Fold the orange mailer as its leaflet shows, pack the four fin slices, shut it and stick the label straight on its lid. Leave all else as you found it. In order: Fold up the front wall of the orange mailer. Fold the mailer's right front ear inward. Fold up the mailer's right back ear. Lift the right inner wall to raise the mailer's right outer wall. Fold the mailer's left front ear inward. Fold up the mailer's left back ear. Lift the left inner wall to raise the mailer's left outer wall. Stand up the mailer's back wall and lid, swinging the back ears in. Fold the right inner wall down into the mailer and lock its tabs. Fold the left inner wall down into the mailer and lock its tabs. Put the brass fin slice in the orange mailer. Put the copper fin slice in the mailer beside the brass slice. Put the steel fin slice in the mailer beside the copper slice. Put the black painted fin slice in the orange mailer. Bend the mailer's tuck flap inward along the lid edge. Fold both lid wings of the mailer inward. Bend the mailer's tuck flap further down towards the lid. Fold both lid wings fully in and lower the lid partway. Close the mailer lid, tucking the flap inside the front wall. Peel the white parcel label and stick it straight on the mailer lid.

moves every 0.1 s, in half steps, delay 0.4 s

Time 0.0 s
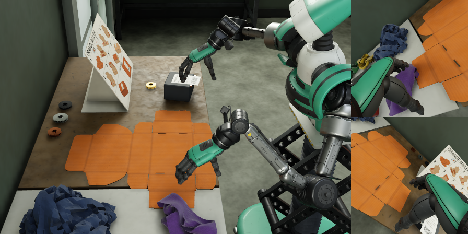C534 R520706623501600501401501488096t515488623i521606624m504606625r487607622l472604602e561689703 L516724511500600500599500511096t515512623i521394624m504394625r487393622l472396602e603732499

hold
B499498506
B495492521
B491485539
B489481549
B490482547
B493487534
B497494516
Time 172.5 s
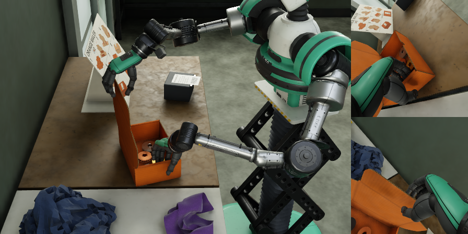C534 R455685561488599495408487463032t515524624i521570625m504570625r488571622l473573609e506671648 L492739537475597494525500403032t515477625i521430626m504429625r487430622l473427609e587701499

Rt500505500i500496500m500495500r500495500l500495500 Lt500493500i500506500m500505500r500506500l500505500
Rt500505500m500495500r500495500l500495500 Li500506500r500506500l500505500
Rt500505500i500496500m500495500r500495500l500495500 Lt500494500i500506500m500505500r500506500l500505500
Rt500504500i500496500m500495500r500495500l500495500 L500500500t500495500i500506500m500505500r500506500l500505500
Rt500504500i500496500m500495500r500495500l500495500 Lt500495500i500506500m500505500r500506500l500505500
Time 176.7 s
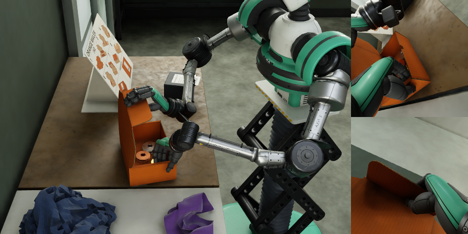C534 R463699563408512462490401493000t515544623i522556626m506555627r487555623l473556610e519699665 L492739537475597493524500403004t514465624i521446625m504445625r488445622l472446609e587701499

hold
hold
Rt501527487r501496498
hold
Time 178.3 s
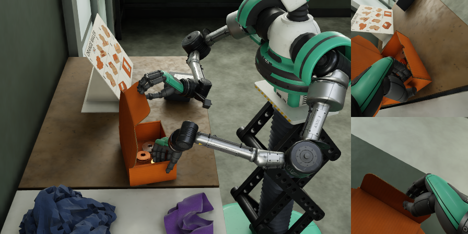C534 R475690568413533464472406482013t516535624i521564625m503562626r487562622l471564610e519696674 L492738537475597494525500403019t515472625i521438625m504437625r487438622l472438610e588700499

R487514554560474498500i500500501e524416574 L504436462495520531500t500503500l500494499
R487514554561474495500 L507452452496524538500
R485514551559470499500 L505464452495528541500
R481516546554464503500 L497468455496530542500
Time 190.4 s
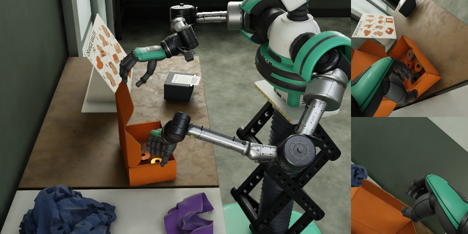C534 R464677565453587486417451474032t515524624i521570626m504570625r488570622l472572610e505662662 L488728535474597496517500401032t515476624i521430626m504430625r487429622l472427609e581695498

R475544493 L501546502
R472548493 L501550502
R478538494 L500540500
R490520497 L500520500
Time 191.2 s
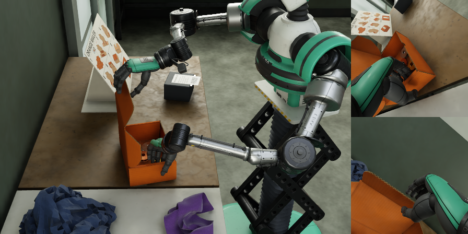C534 R459687563453587486417451473032t515524624i521570626m504570625r488570622l472572610e505667662 L488739535474597496517500401032t515476624i521430626m504430625r487429622l472427609e583699500

Rt500502500i500496500m500497500r500497500l500498500 L500500500t500498500i500503500m500502500r500503500l500502500
Rt500504500i500494500m500495500r500494500l500495500 Lt500495500i500506500m500505500r500505500l500505500
Ri500493500m500495500 Li500506500r500505500l500505500
Rt500504501i500493500m500495500r500494500l500494500 Lt500496500i500506500m500505500r500505500l500505500
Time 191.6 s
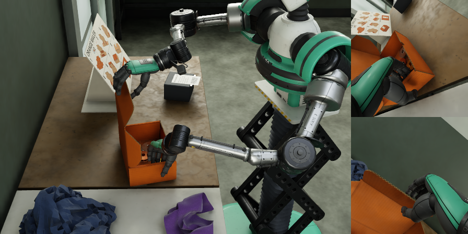C534 R459687563453587486417450474032t515524624i521570626m504570625r488570622l472572610e505667662 L488739535474596496517500401032t515476624i521430626m504430625r487429622l472427609e583699500

Rt500504501i500493500m500495500r500494500l500494500 Lt500496500i500506500m500505500r500505500l500506500
Rt500504500i500493500m500495500r500494500l500494500 Lt500496500i500506500m500505500r500505500l500506500
Rt500506500i500493500m500495500r500494500l500494500 Lt500496500i500506500m500505500r500505500l500506500
R500500500t500506500i500493500m500494500r500494500l500494500 Lt500496500i500507499m500505500r500505500l500506500
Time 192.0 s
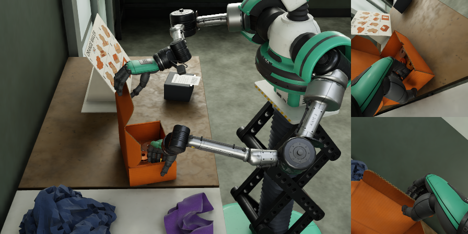C534 R459687563453587486417450474023t515527624i521564626m504565625r488565622l472568610e505667662 L488739535474596496517500401022t515472624i521436626m504434625r487434622l472432609e583699500

Rt500506500i500494499m500494500r500494499l500494500 Lt500496500i500502499m500505500r500505500l500506500
Rt500506500m500494500r500495499l500494499 Lt500496500m500505500r500506500l500506500
Rm500495499 Lt500501500m500505500r500506500
Rt501511496i499493498m500498499r500494500l500494500 Lt500495498i500503499m500501499r500505500
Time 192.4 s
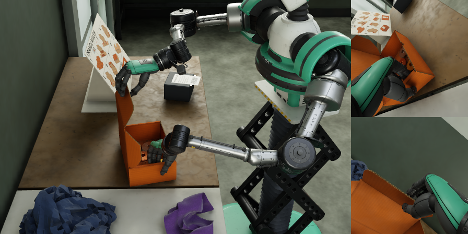C534 R459687563453587486417450474010t515533625i521555626m504559626r488557622l472560610e505667662 L488739535474596496517500401011t515467624i521442626m504441625r487440622l472440610e583699500

Rt502520491i499487495m501497497 Lt501484494i499509497m500503497r501503499
Rt503528486i498482492m501495496r501496498 Lt503473489i499513495m500505496r501505498l500501500
Rr501494497 Lt503471488i499514495m500506497r501506497
Ri497482492m500495498l501498499
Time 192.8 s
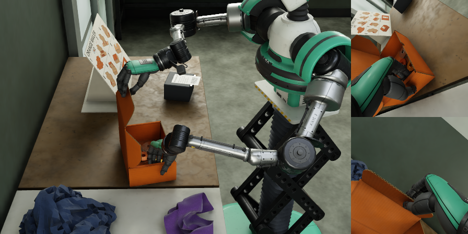C534 R459687563453587486417450474000t515537625i521552626m504552625r488551621l472553609e505667662 L488739535474596496517500401008t515467625i521443625m504445626r487446622l472446610e583699500

Rr501495498 Lt502473488i499514494l501501499
Rr501494497
hold
hold
R504504502495502514500
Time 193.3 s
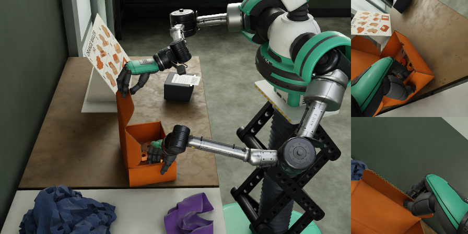C534 R459687563453587486417450473000t516539624i521551626m504551624r487550622l472549609e505667662 L488739535474596495517500401004t516464624i521445625m503445624r487447622l472447610e583699500

R511510505490502527500
R515514504488502534500t502527488m500497499r502494497e505520514
R514514505487502537500
R511518505487502537500 Ll499501500
R508522501487502537500
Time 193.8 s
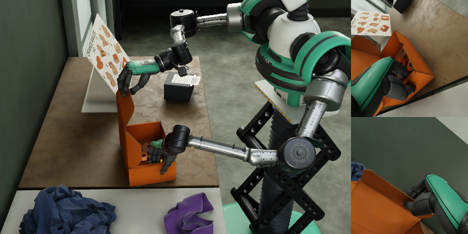C534 R459688563447583484421445474000t516538624i521550626m504551624r486549622l472549609e505668662 L488739535474596495517500401004t516464624i520445625m503445624r487447622l473447609e583699500

R506524501487502537500
R503526500488500538500e507528492
R500528500488500538500e508526487
R497530500486502538500e509530481
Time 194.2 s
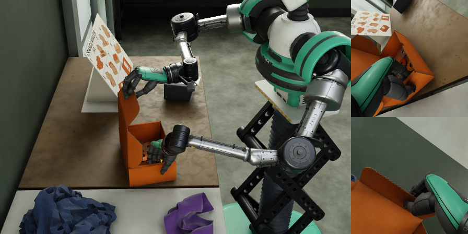C534 R461690564428565478438424480000t515538624i521550626m504551624r487550622l471550610e507673665 L488739535474596495517500401004t516464624i520445625m503445624r487447622l472447609e583699500

R494532499486502538500e509530476
R492534499487500537500
R488536497488500534500
R483542497490502530500t503525489r502491496l503495498
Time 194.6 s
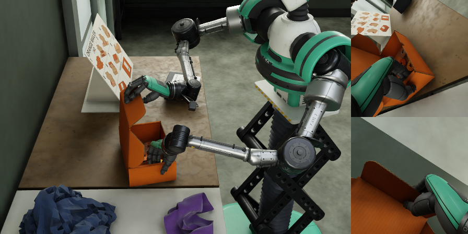C534 R461695564413542474460409486000t515538624i520550625m504551624r487550622l471551610e508679664 L488739535474596495517500401004t516464624i520445625m503445624r487447622l471447609e583699500

R484538499495502516500t504525488m501493496r502493497l503495498 Lt501474488m501505498r501506497l501501500
hold
hold
hold
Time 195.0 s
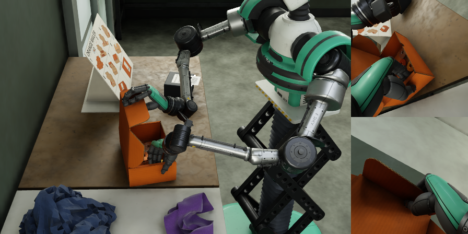C534 R460699563405514471487401494000t515542623i521553627m503554626r486553623l470554611e510684658 L488739535474596495517500401004t516464624i520445625m503445624r487447622l471447609e583698500

R493518500t502516493i499483494m501492496r501493497l502496499
R494512499t500505498i500494498m500497499r500497499l501498500
R494506499t500499500i499500500m500501500r500501500l500501500
R493500500t500498500i499501500l499502500
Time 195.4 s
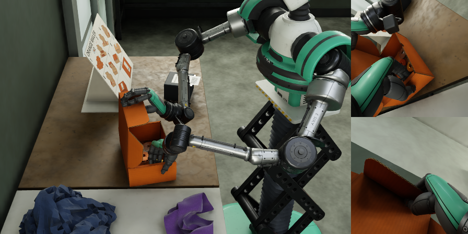C534 R459699563405508471493400496000t516544622i521556627m504557627r487556624l470555611e511686655 L488739535474596495517500401004t515464624i520445625m504445625r487447622l472447609e583698500

R494496502t500497500i499501500m500501499r501501499l500502500
R496492501t500497500i500501499m500502499r501502499l500502500
R496492501t500493501i500506500m500505500r501506499l502504499
R494492499t499485501i500514498m500509499r500510499l501512497
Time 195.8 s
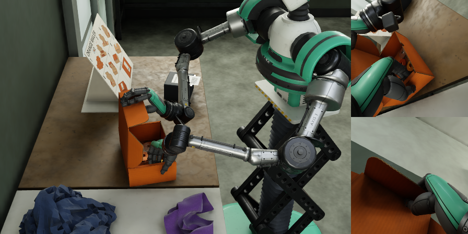C534 R459699563405509471492400495000t516544622i521559628m504559627r486558625l470558612e511686656 L488739535474596495517500401004t515464624i520445625m504445625r487447622l472447610e583699500

R494492499t499477501i500520496m500512499r500513499l502516497
R494492499498500501500t499471500i500525493m500512499r500514499l502520497
R496494501t500483500i500513498m500511500r500511499l504514497
R497494500t500496500i500502501l504510497
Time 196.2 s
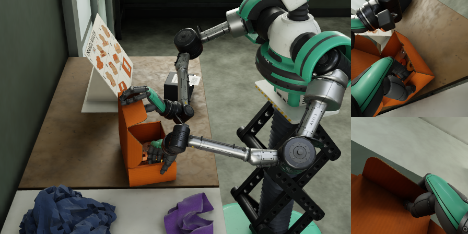C534 R458698563405510471491401496009t516537623i520560628m504562626r488562623l471562611e511686656 L488739535474596495517500401004t515464624i520445625m504445625r487447622l472447610e583699500

R497492500t500504501l502507498
R500492500i501496501l503502499
R500494500l502502500e496490501 Lt502474489m500504499
R500494500t500501500l499498502
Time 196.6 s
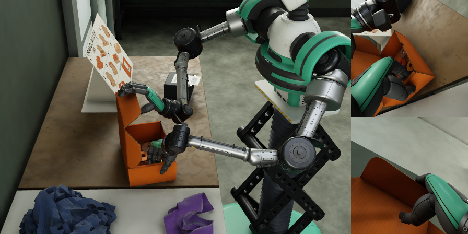C534 R457697563405510471491400496055t515510624i520583623m504577625r488578622l474584607e510685656 L488739535474596495517500401004t515464624i520445625m504445625r487447622l472447610e583698500

R500496500i500499501l498496502
hold
Rl499496501
Rl499496502
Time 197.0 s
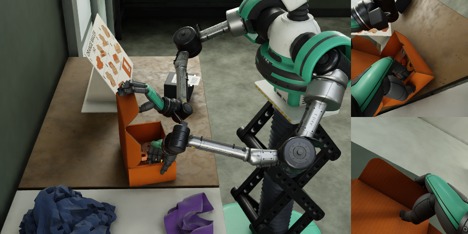C534 R457695563405509471491400496049t515515624i521579625m504578625r488580622l476588606e510684656 L488739535474596495517500401004t515464624i520445625m504445625r487447622l472447610e583699500

Rl499496502
Rl499495501
R500502500
hold
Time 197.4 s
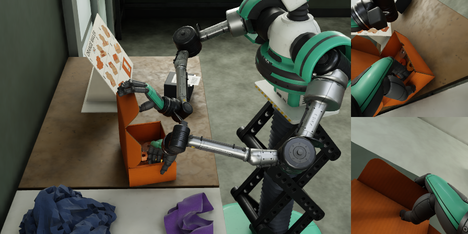C534 R457695563405509471491400496048t515515624i521578626m504578625r487579622l473584608e510684656 L488739535474596495517500401004t515464624i520445625m504445625r487447622l472447610e583699500

hold
hold
Ri500493500m500494501r499492500
Ri501488498m500489498r498488498
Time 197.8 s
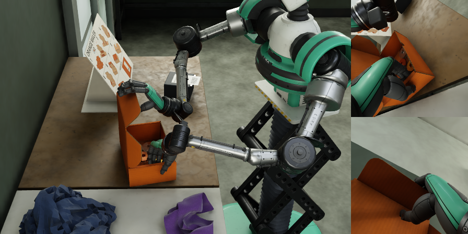C534 R457695563405510471491400496048t515515624i521578626m504578625r487579622l472579609e510684656 L488739535474596495517500401004t515464624i520445625m504445625r487447622l472447610e583699500

Ri502488498m500489497r499488498
Ri501488497m501489496r500489497
Ri501489497m501489496r501489496
Ri500489496m501490495r501490496
Ri499489496m500490495r502490495
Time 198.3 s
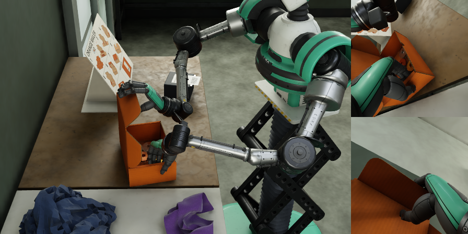C534 R457695563405510471491400496042t515515624i522571626m504573626r486572621l472579609e510684656 L488739535474596495517500401004t515464624i520445625m504445625r487447622l472447610e583699500

Ri498490495m500490494r502490495
Ri498490495m500491494r501491494
Ri498490494m500491493r501491494
Ri498491494m500491493r501491494
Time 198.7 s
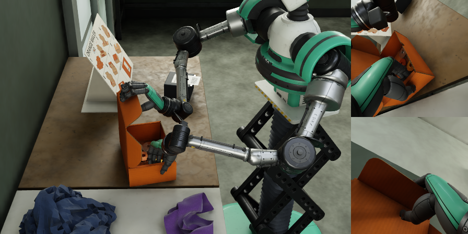C534 R457695563405510471491400496028t515515624i523557622m505558620r487558617l472578610e510684656 L488739535474596495517500401004t515464624i520445625m504445625r487447622l472447610e583699500

Ri499491494m500492493r501492494
Ri500491493r501492493
Rm500497498r501492493
Rm500499499r501493493
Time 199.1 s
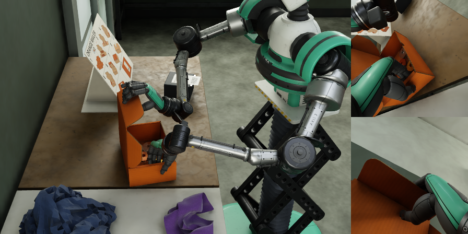C534 R457695563405510471491400496018t515514624i521547617m505548613r488548611l472578610e510684656 L488739535474596495517500401004t515464624i520445625m504445625r487447622l472447610e583699500

hold
Rm500499499
hold
hold
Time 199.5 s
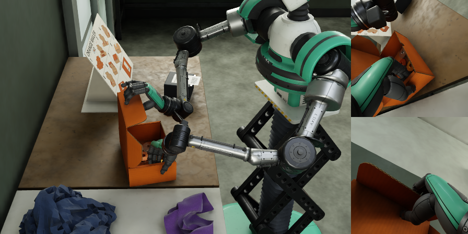C534 R457694563405510471491400496012t515514624i520540612m505542608r489541605l472578610e510683656 L488739535474596495517500401004t515464624i520445625m504445625r487447622l472447610e583699500

R497514500
R497520500
R497522500
R496522501
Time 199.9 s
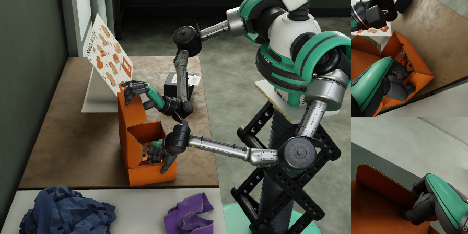C534 R457694563405509471491400496011t515515624i520539611m505541607r490540604l472578610e510683656 L488739535474596495517500401004t515464624i520445625m504445625r487447622l472447610e583699500

R496524501
R497524500r501497498 Lt502475490m500505497r501507497l500500499
R497516500r500499500
Rr500499500
